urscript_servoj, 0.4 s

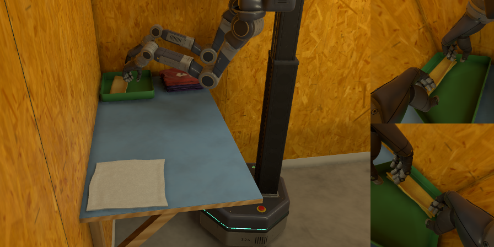R joints 6 33 -6 77 10 -68 -17, 631 -198 888, 10 -6 -99, 96 26 8, 20, tips 15 29 124, 21 65 125, 4 64 125, -13 65 122, -28 67 109. L joints -33 37 20 69 5 -61 -5, 605 -57 887, 4 -26 -97, -93 35 -13, 20, tips 15 -29 124, 21 -64 125, 4 -64 125, -13 -65 122, -28 -67 109. Torso joints 611. Base. Camera 235 1554 1564, 6 -86 -50, -100 -6 -1
servoj([0.1105, 0.5779, -0.1016, 1.3355, 0.1763, -1.1881, -0.2946]) # right
rq_move(202) # right
set_thumb([0.015, 0.029, 0.124]) # right
set_index([0.021, 0.065, 0.125]) # right
set_middle([0.004, 0.064, 0.125]) # right
set_ring([-0.013, 0.065, 0.122]) # right
set_little([-0.028, 0.067, 0.109]) # right
servoj([-0.5717, 0.6446, 0.3443, 1.2003, 0.0949, -1.0603, -0.0960]) # left
rq_move(201) # left
set_thumb([0.015, -0.029, 0.124]) # left
set_index([0.021, -0.064, 0.125]) # left
set_middle([0.004, -0.064, 0.125]) # left
set_ring([-0.013, -0.065, 0.122]) # left
set_little([-0.028, -0.067, 0.109]) # left
set_torso([0.611])
set_base([0.000, 0.000, 0.0000])

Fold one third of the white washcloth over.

servoj([0.0889, 0.5537, -0.1038, 1.3886, 0.1643, -1.2302, -0.2469]) # right
rq_move(176) # right
set_thumb([0.015, 0.024, 0.124]) # right
set_index([0.021, 0.070, 0.125]) # right
set_middle([0.004, 0.069, 0.125]) # right
set_ring([-0.013, 0.070, 0.122]) # right
set_little([-0.028, 0.072, 0.109]) # right
servoj([-0.5646, 0.6085, 0.3470, 1.2813, 0.0690, -1.1189, -0.0732]) # left
rq_move(177) # left
set_thumb([0.015, -0.025, 0.124]) # left
set_index([0.021, -0.069, 0.125]) # left
set_middle([0.004, -0.069, 0.125]) # left
set_ring([-0.013, -0.070, 0.122]) # left
set_little([-0.028, -0.072, 0.109]) # left
